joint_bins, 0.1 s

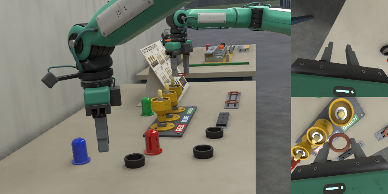R joints 100 60 -94 99 -84 94 -110, 589 -368 186, 0 0 -100, -52 -86 0, 57. L joints -43 134 28 94 121 -67 45, 603 405 182, 0 1 -100, 36 -93 -1, 34. Torso joints 589. Base. Camera 297 1076 442, 29 -93 -23, -96 -28 -8

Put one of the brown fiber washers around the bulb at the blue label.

127 119 128 122 128 127 131 127 128 128 128 128 128 128 128 79 128 128 128 128
